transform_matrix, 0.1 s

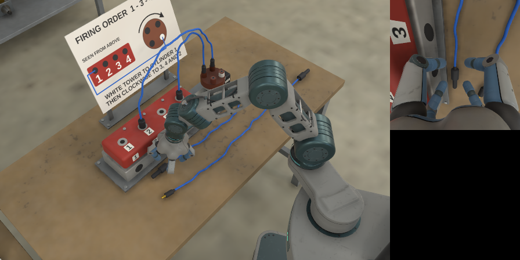R 604 -83 60, 20 -11 -97, -28 95 -16, 61, tips 0 -39 157, 41 0 157, 0 40 157, -40 0 157. Base. Camera 274 655 1214, 19 -59 -78, -96 -28 -2
matrix: -0.939 -0.282 0.199 0.604 -0.307 0.946 -0.106 -0.083 -0.158 -0.161 -0.974 0.060; gripper: 0.061; thumb: 0.000 -0.039 0.157; index: 0.041 0.000 0.157; middle: 0.000 0.040 0.157; ring: -0.040 0.000 0.157
base: 0.000 0.000 0.000

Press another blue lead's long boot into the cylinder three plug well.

matrix: -0.940 -0.279 0.195 0.608 -0.304 0.947 -0.108 -0.086 -0.154 -0.161 -0.975 0.039; gripper: 0.053; thumb: 0.000 -0.034 0.157; index: 0.037 0.000 0.157; middle: 0.000 0.035 0.157; ring: -0.035 0.000 0.157
